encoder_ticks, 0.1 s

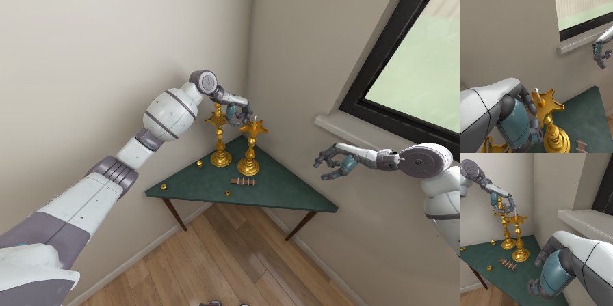R joints 9 57 3 122 78 -63 22, 528 -302 307, -11 49 -87, 97 22 1, 19, tips 22 30 153, 23 85 154, 9 54 92. L joints 61 26 -39 91 70 -76 -5, 735 15 336, -15 -21 -97, -64 77 -7, 2, tips 24 -42 133, 27 -74 135, 9 -54 93. Torso joints 547. Base. Head 6 48. Camera 136 8 804, 67 7 -74, 10 -100 0
2149,2699,2083,3437,2932,1337,2294,19,22,30,153,23,85,154,9,54,92,2745,2346,1602,3082,2844,1187,1994,2,24,-42,133,27,-74,135,9,-54,93,547,0,0,2048,2113,2595

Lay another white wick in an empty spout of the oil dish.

2149,2699,2083,3437,2932,1336,2294,19,22,30,153,23,85,154,9,55,92,2719,2379,1604,3133,2867,1181,1975,2,24,-42,133,26,-75,135,9,-54,93,547,0,0,2048,2112,2595
